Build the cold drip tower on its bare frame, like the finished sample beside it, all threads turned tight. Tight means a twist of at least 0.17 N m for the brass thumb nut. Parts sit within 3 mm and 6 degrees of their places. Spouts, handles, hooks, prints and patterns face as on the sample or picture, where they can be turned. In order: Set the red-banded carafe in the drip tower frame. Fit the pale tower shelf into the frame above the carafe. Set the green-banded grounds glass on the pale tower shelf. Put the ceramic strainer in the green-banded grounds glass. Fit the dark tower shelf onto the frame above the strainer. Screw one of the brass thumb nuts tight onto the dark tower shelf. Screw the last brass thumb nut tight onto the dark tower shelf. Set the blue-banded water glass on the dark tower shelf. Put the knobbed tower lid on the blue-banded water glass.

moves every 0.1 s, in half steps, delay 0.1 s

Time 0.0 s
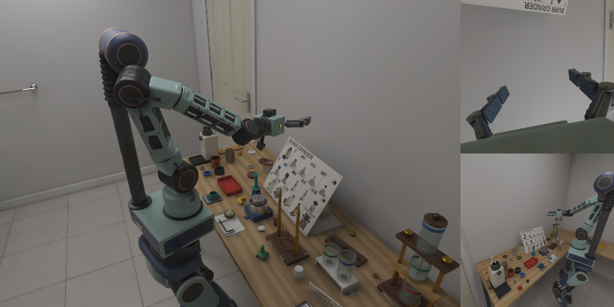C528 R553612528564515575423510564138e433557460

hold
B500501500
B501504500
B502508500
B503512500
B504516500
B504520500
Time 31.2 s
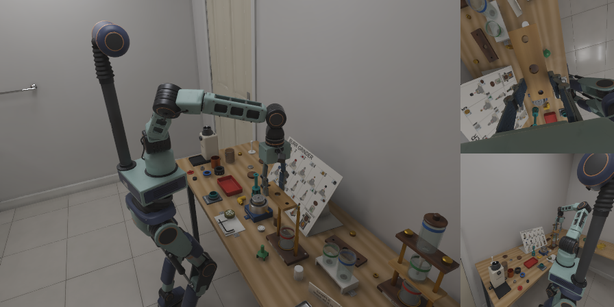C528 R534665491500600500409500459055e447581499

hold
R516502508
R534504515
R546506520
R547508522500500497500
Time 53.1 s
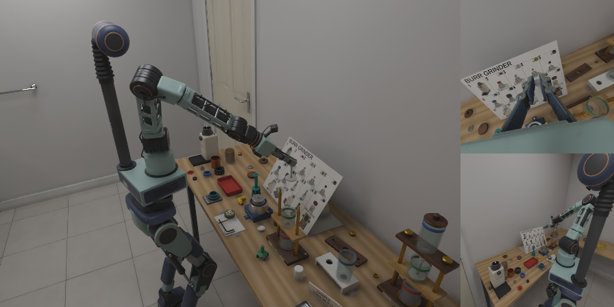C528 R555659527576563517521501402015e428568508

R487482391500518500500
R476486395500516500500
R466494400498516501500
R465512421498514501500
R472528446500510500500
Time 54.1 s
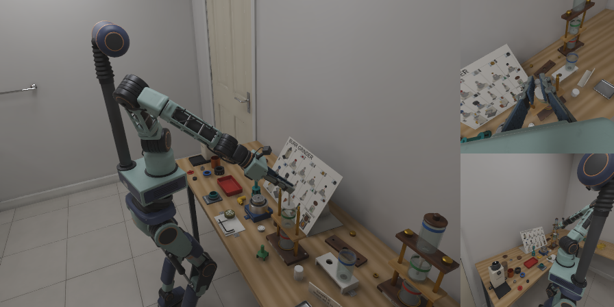C528 R546663490578563502501501400015e418573499

hold
R502512499
R500524497
R500528497
R500524500
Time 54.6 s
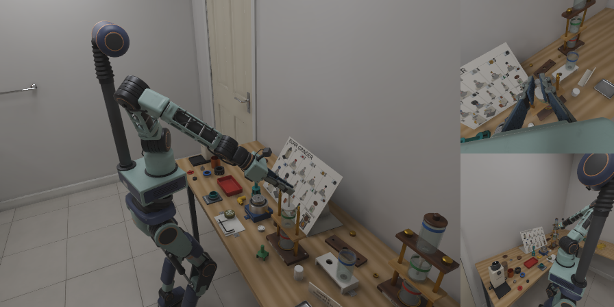C528 R546666490577563502501501400015e419574498

R501526502
R500534500
R499548498
R500556500
R498548501
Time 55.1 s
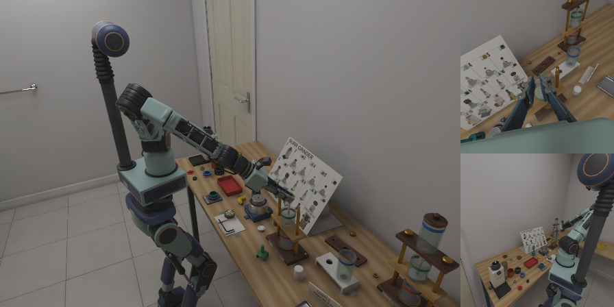C528 R546675490578563502501501400015e421579493

R498532501
R498520501
R500516500
hold
hold
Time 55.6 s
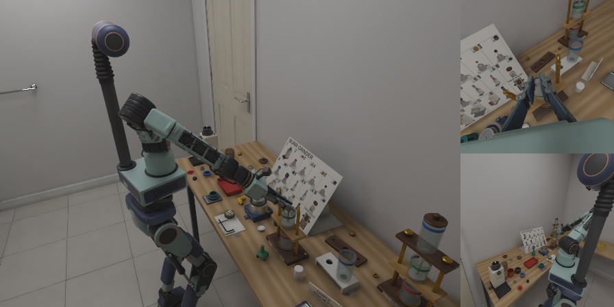C528 R546684490578563502501501400015e423585488

R500502500500500500511
hold
hold
hold
R499496498
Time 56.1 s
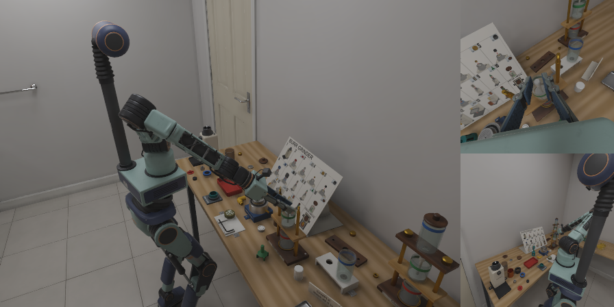C528 R546684490578563502501501400026e424585487

R492484499
R484470499
R481458502500502503500
R484450502501504504500
R500444513500508507500
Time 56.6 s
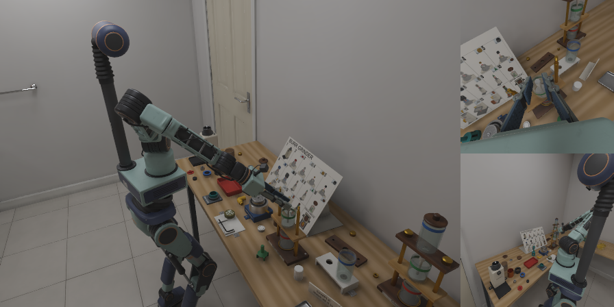C528 R543677490577564501500501400026e419577494

R514448525500514513540
R521462537499516516540
R518478544501516514540
R516486543503514513535
R514488542501514512500
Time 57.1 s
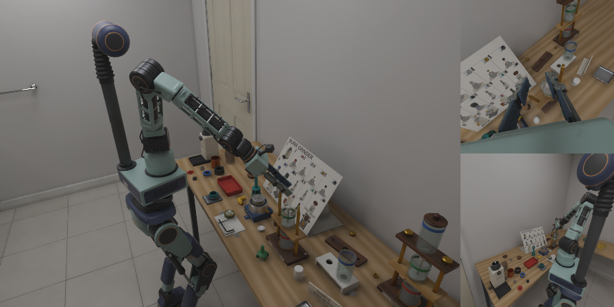C528 R545668497569572493489501401050e430563517

R513492540501514512500
R510496540501512512500
R510500540501512512500e529494561
R511502544503514513500e525498549
R513504553504518515500e529502548
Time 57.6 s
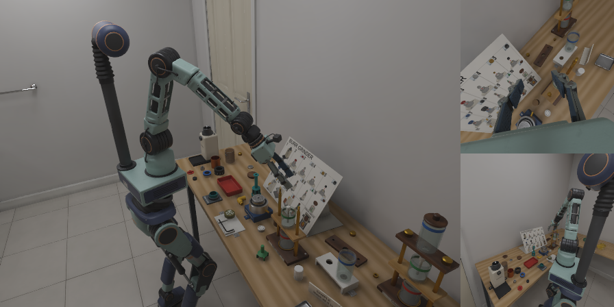C528 R549667509558580485475500403072e442558542

R515506559504520515500
R514506552504518512500
R511506537503512510500
R503504518
hold
